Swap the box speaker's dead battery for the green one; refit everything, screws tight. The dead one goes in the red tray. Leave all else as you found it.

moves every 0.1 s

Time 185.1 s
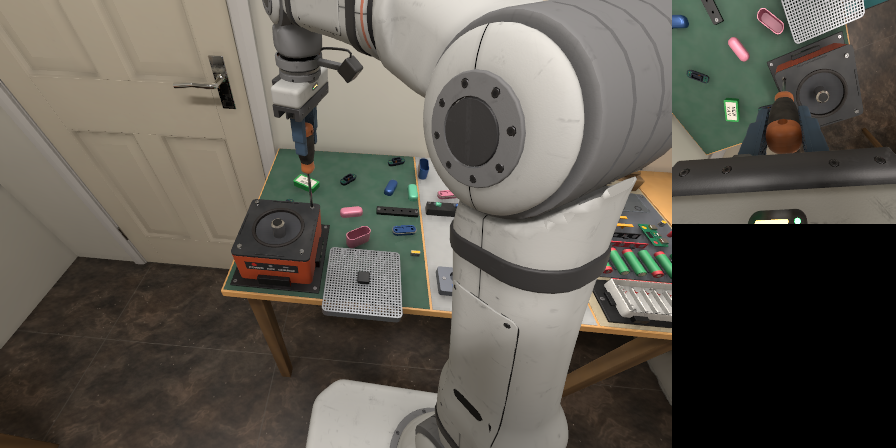C548 R487582371501600499461500408031e526521287 E508548

R499502499501439501500
R499502500500439500500
R499502500500443500500
R499502500500463501500
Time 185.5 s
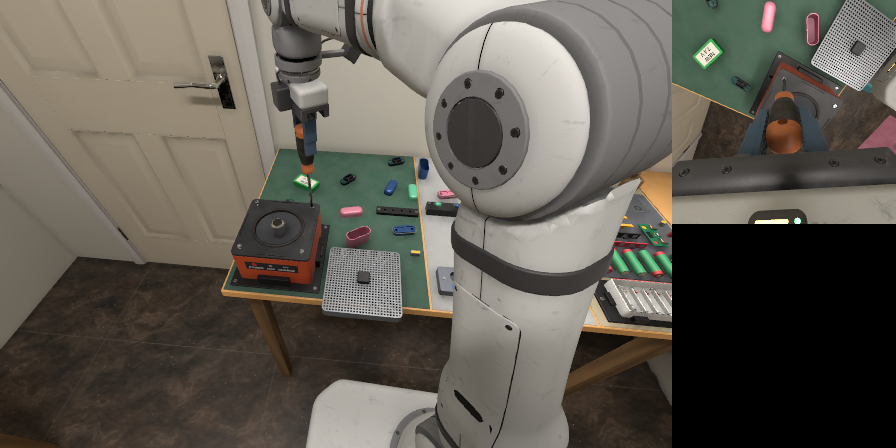C548 R487582371501600500552500415031e526521287 E508548

R500502500500484501500
hold
hold
R499498500
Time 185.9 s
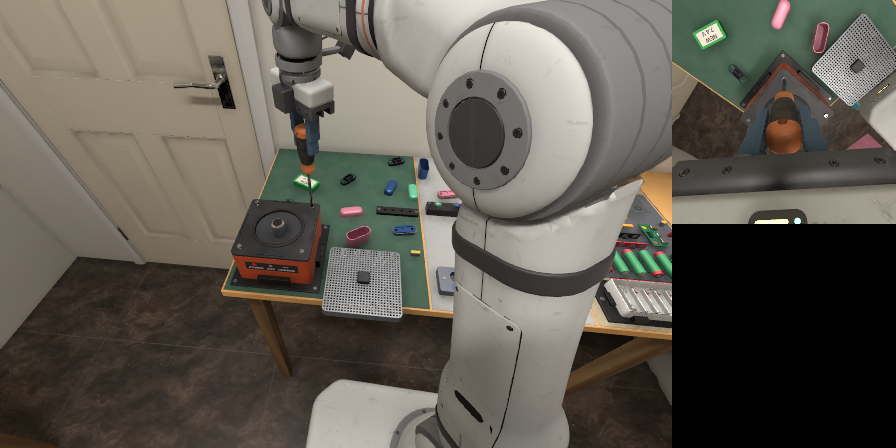C548 R487582371500600500563500422031e526521287 E508548

R499494500500504501500
R500494500500524501500
R500496500500545500500
R500499501500557500500
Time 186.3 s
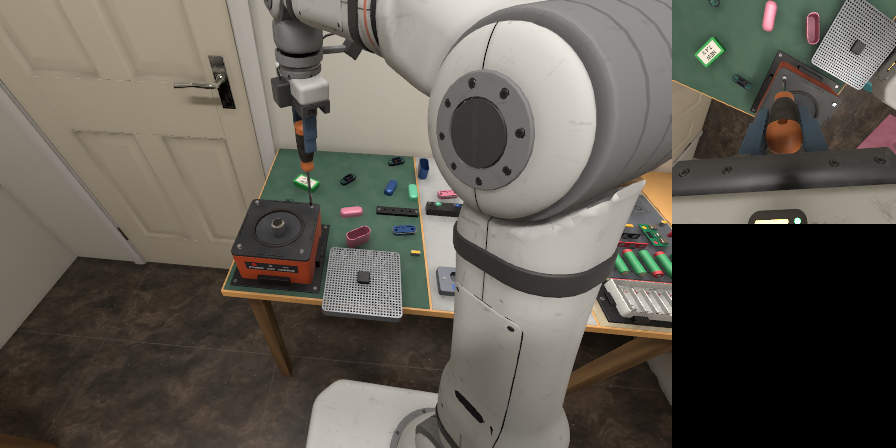C548 R487580371500600500535500406031e526521287 E508548

R500500501500559500500
R501500500500560500500
R501500500499560500500
R500500501499560500500
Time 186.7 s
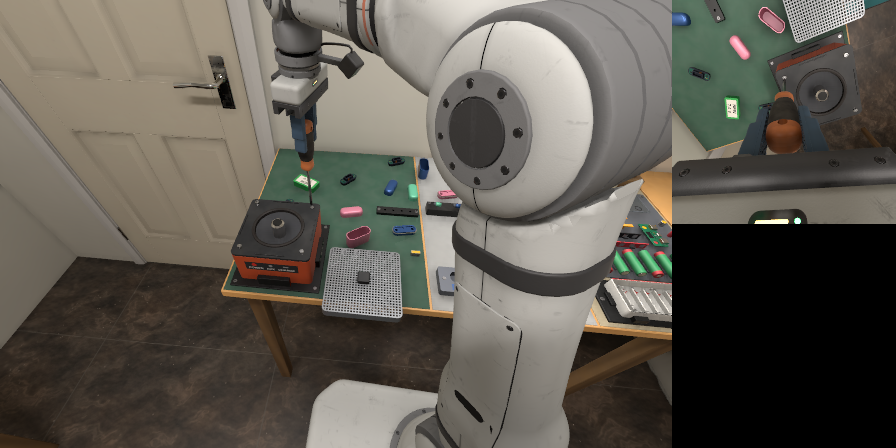C548 R487581371500600500452500412031e526521287 E508548

R500500501500560500500
R500499500500560500500
R501499499500560500500
R501499500500560500500
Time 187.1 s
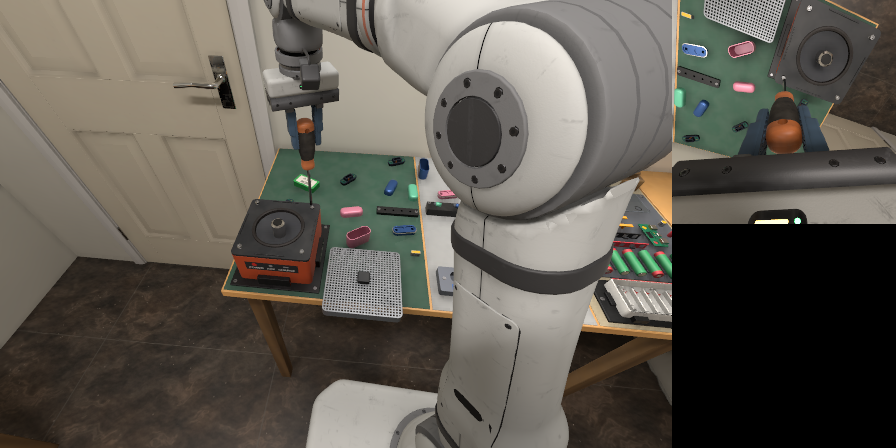C548 R487580371500600500402500479031e526521287 E508548

R501500500500559500500
R501500499500559500500
R501500499500560500500
R500499499500560500500
